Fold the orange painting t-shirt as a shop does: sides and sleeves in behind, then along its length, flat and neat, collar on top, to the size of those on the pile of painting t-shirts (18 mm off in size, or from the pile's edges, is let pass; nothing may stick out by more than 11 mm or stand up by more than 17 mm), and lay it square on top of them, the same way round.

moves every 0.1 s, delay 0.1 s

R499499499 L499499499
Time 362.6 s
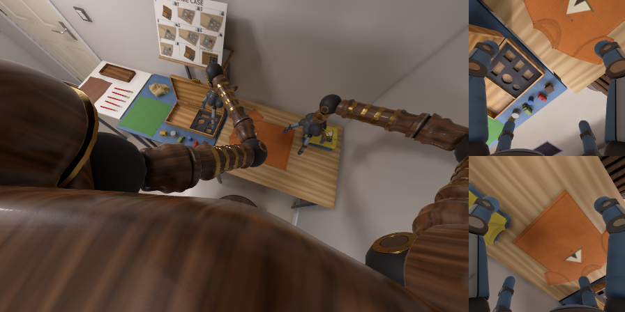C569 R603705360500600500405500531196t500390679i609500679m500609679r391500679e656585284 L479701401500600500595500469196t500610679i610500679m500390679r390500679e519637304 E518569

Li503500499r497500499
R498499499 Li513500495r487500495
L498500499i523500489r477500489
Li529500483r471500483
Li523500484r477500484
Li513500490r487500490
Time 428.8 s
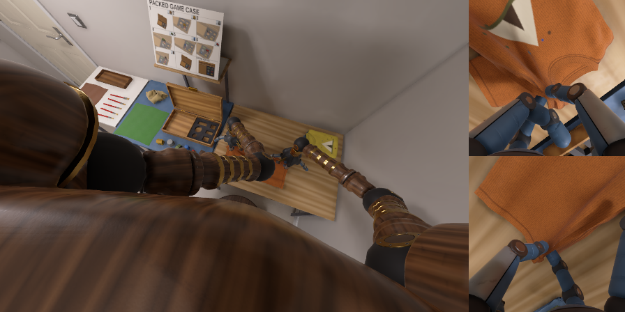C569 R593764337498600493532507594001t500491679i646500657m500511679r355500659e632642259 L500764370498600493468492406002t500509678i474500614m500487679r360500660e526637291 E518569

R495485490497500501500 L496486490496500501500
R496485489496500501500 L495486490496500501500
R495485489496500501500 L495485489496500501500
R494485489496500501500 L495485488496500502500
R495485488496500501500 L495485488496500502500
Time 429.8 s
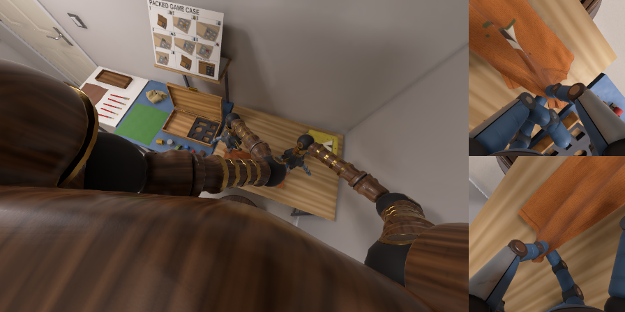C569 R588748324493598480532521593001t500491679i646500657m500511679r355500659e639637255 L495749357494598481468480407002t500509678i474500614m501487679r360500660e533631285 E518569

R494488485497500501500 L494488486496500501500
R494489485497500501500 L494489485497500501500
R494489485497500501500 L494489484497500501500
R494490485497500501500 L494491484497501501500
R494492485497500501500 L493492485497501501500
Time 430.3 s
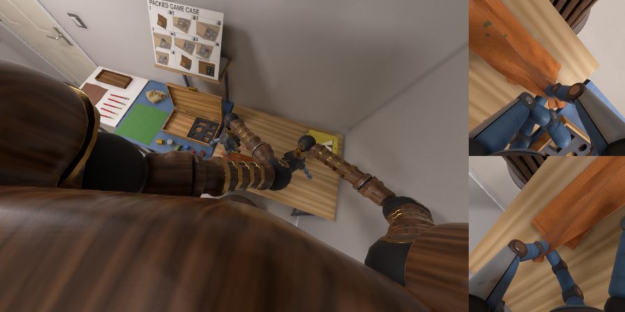C569 R585742316491596475531526591001t500491679i646500657m500511679r355500659e642636251 L492742349492597475469474409002t500509678i474500614m501488679r360500660e536628281 E518569

R494493485497500500500 L493493485497500501500
R493494485498500500500 L494495486
R493495485498500501500 L494495486498500501500
R494495486498500501500 L494495486498500501500
R495495487498500500500 L494496486498500501500
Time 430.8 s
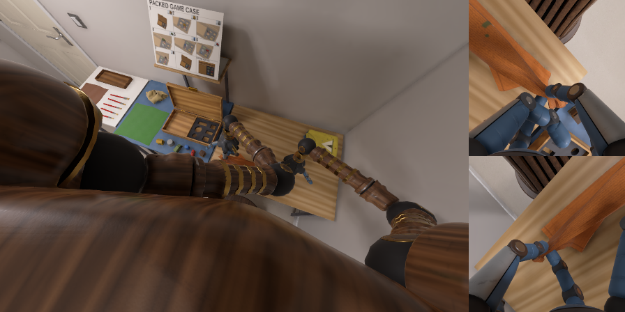C569 R582738308490595471531531590001t500490679i646500657m500511679r355500659e643636247 L490739341490595471469470410002t500509678i474500614m501488679r360500660e537627277 E518569

R494496487498500500500 L495497487e503497498
R494496487 L495497488498500500500
R495497488498500501500 L495497488
R495497489e502497498 L495498489499500501500
R495498489 L495498489499500501500
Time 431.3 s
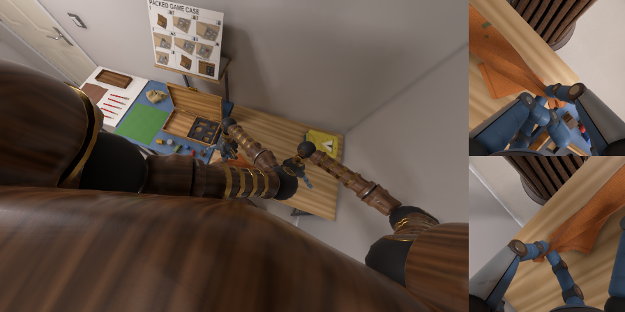C569 R580736301489594468531533589001t500490679i646500657m500511679r355500659e644635243 L487737335490594469469467411002t500509678i474500614m501488679r360500660e539626274 E518569

R496498490499500500500 L495498490
R497499492 L496499491499500500500
R497499495
R498499498
hold
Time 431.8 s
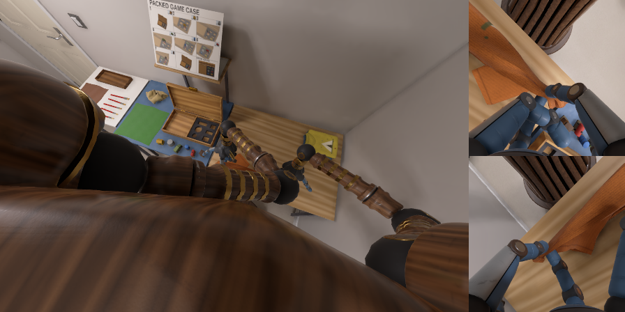C569 R579736297489594467531535589001t500490679i646500657m500511679r355500659e645635242 L486737330489594467469465411002t500509678i474500614m501488679r360500660e539626271 E518569

hold
L498499499
hold
hold
hold
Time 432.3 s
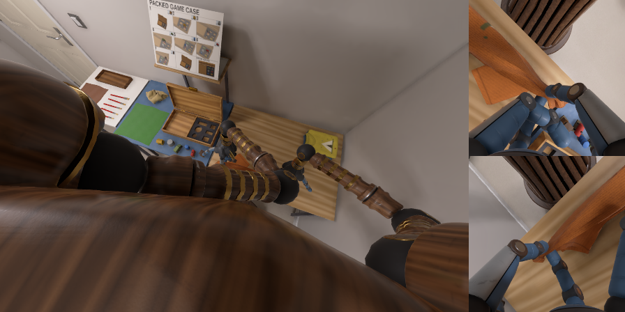C569 R579736297489594467530535589001t500490679i646500657m500511679r355500659e645635242 L486737330489594467469465411002t500509678i474500614m501488679r360500660e539626271 E518569

hold
hold
hold
hold
hold
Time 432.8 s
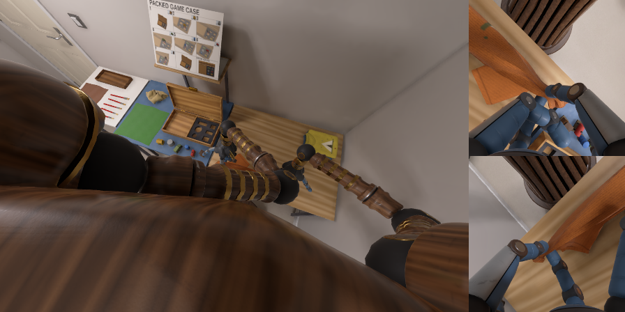C569 R579736297489594467530535589001t500490679i646500657m500511679r355500659e645635242 L486737330489594467469465411002t500509678i474500614m501488679r360500660e539626271 E518569

R500501502501500499500 L500501502
R501502505503500499500 L501503505501500499500
R502503508503500499500 L501504507
R502503509503500499500 L501504508501500499500
R502504509504500499500 L502504508502500499500
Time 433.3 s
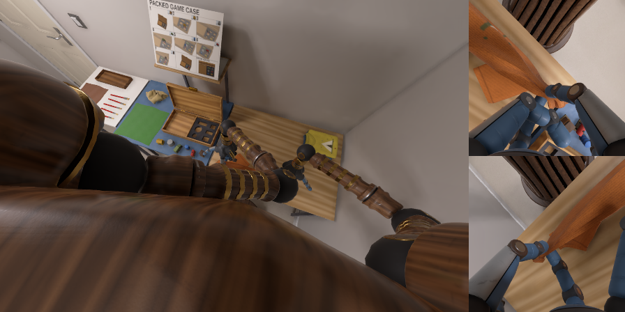C569 R580737299490595470531532590001t500490679i646500657m500511679r355500659e645635242 L486738332489594468469466411002t500509678i474500614m501488679r360500660e538626273 E518569

R502504510504500498500 L502505509
R503504510504500498500 L503505509502500500500
R503505511505500498500 L503505510502500499500
R503506512505500498500 L503505511502500499500
R503506513505500498500 L503506512502500499500
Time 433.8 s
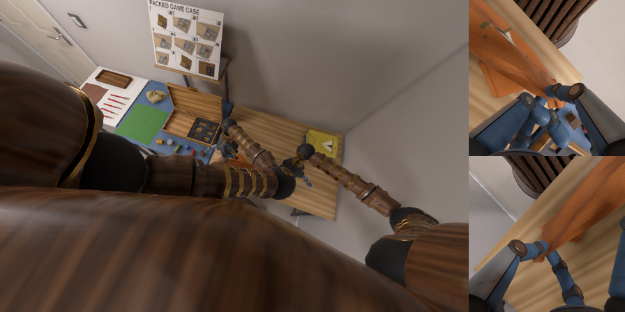C569 R582740305492597477532525592001t500490679i646500657m500511679r355500659e644636243 L489741338490595470469469410002t500509678i474500614m501488679r360500660e537628275 E518569

R503505514506500499500 L503506513503500499500
R504506514506500498500 L503506513503500499500
R505507514505500498500 L503506513503500499500
R504507514505500498500 L504506513503500499500
R504507514506500498500 L504507513503500499500
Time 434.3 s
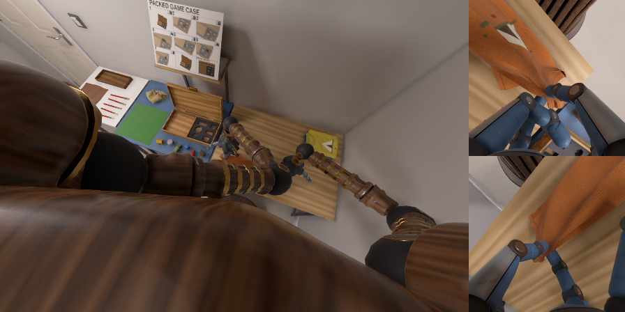C569 R584744314495599486532515594001t500491679i646500657m500511679r355500659e643637244 L491744345491596474468473409002t500509678i474500614m501488679r360500660e535629279 E518569

R504508514506500498500 L504507513503500499500
R504509514505500498500 L503507513503500499500
R504509514505500498500 L503508514e497501513
R504510514506500498500 L504508514502500499500
R503510513506500498500e497502505 L505507513503500498500
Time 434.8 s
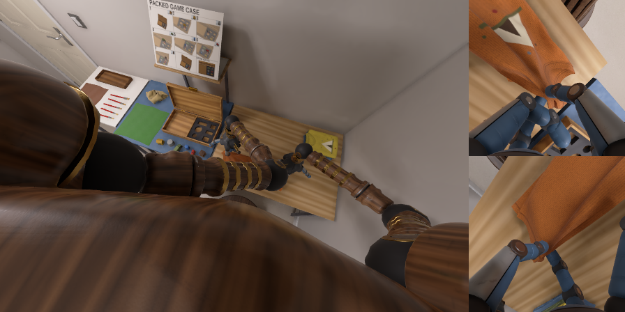C569 R588749322499600495533505594001t500491679i646500657m500511679r355500659e641639246 L493749353492597479468477408002t500509678i474500614m501487679r360500660e533631283 E518569

R504509512505500498500 L503507512503500499500
R504509512505500498500 L503507512503500499500
R503509512505500499500 L503507512503500499500
R503509511504500499500 L503507511503500499500
R503509511504500498500 L503506510503500498500
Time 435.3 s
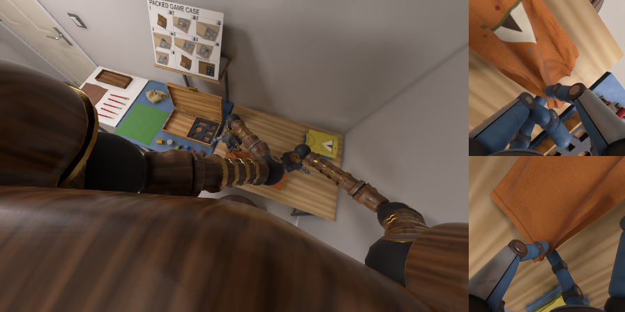C569 R590755330502600504532496594001t500491679i646500657m500511679r355500659e639640247 L496753361494598483468482407002t500509678i474500614m501487679r360500660e531632287 E518569

R502508510504500498500 L503506510503500498500
R502507509504500499500 L502506510503500499500
R502507508504500499500 L502505509503500499500
R502508507504500498500 L502504508503500499500
R501507505504500499500 L502505507503500499500
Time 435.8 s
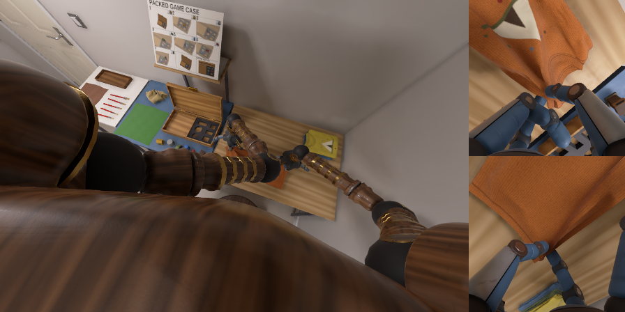C569 R592760336504599511532489594001t500491679i646500657m500511679r355500659e636642248 L498757367496599488468487406002t500509678i474500614m501487679r360500660e529634290 E518569

R501506504503500499500 L501505505
R501506503503500499500 L500504503502500499500
L499503502
R499500500
hold
